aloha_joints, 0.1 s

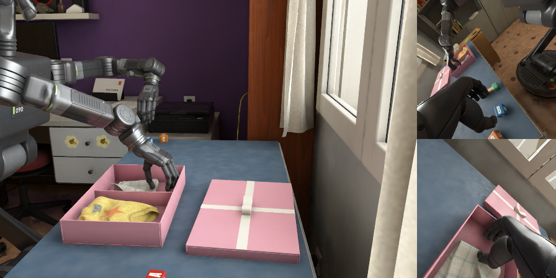R joints 112 31 -123 92 -119 44 -108, 614 -136 41, 0 0 -100, 99 13 0, 33, tips 15 22 124, 21 71 125, 4 71 126, -13 72 122, -28 74 109. L joints 97 81 -86 108 123 -74 -65, 398 317 125, 0 0 -100, -4 100 0, 50, tips 15 -15 124, 21 -79 125, 4 -79 125, -13 -80 122, -27 -82 109. Torso joints 184. Base. Camera 967 -1105 469, -20 94 -28, 98 21 -1
[1.692, 1.407, -1.506, 1.888, 2.145, -1.288, -1.133, 0.52, 0.015, -0.015, 0.124, 0.021, -0.079, 0.125, 0.004, -0.079, 0.125, -0.013, -0.080, 0.122, -0.027, -0.082, 0.109, 1.949, 0.550, -2.142, 1.612, -2.077, 0.770, -1.885, 0.35, 0.015, 0.022, 0.124, 0.021, 0.071, 0.125, 0.004, 0.071, 0.126, -0.013, 0.072, 0.122, -0.028, 0.074, 0.109, 0.184, 0.000, 0.000, 0.000]

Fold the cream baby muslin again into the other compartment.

[1.692, 1.407, -1.506, 1.888, 2.145, -1.288, -1.133, 0.52, 0.015, -0.015, 0.124, 0.021, -0.079, 0.125, 0.004, -0.079, 0.125, -0.013, -0.079, 0.122, -0.028, -0.082, 0.109, 1.965, 0.552, -2.136, 1.616, -2.054, 0.779, -1.901, 0.35, 0.015, 0.023, 0.124, 0.021, 0.072, 0.126, 0.004, 0.071, 0.126, -0.013, 0.072, 0.122, -0.028, 0.075, 0.110, 0.184, 0.000, 0.000, 0.000]
